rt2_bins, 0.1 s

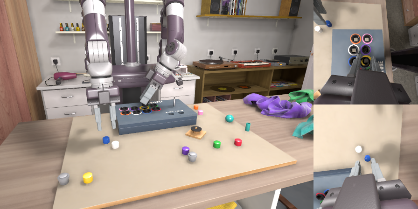R 537 -184 72, 13 1 -99, 5 -100 -1, 33. L 392 -28 99, -11 -53 -84, -98 20 0, 30. Base. Camera 1133 -192 353, -90 26 -34, 28 96 0

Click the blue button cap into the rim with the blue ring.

0 129 127 125 128 128 126 166 126 128 127 128 128 125 254 128 128 128
